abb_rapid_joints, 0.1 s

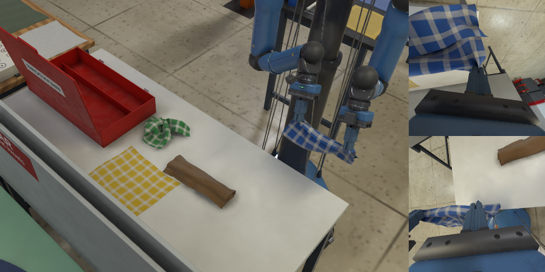R joints -47 -7 140 -22 -108 -120, 363 -24 288, 52 4 -85, -34 -91 -25, 2. L joints -17 -5 139 -11 -105 -20, 441 152 289, 51 5 -86, 43 85 30, 2. Torso joints 828. Base. Camera 1490 -24 1305, -66 -20 -72, -31 95 3
T_ROB_R: MoveAbsJ [-47.5,-7.1,140.5,-22.0,-108.0,-120.1], vmax, fine, tool0;
T_ROB_R: g_MoveTo 2.3;
T_ROB_L: MoveAbsJ [-16.7,-5.2,139.0,-11.3,-104.8,-19.6], vmax, fine, tool0;
T_ROB_L: g_MoveTo 2.4;
Set_torso [828.1];
Set_base [0.0,0.0,0.0];

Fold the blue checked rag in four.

T_ROB_R: MoveAbsJ [-48.2,-7.0,140.2,-22.2,-108.1,-119.4], vmax, fine, tool0;
T_ROB_R: g_MoveTo 0.0;
T_ROB_L: MoveAbsJ [-16.3,-5.5,139.3,-11.3,-104.7,-20.1], vmax, fine, tool0;
T_ROB_L: g_MoveTo 0.0;
Set_base [-0.1,0.0,0.0];
